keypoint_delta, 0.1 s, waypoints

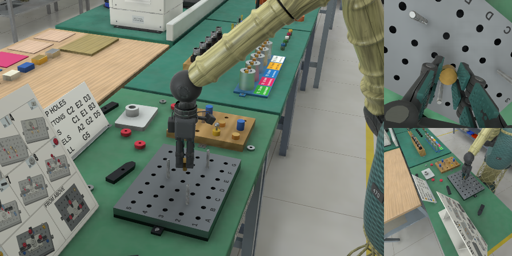R 2 710 1103, 1 100 0, -5 0 -100, 25. Base. Camera 815, 1 48 88, 100 -3 0

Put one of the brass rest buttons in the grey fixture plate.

R494520491499501492500500506 B500500500
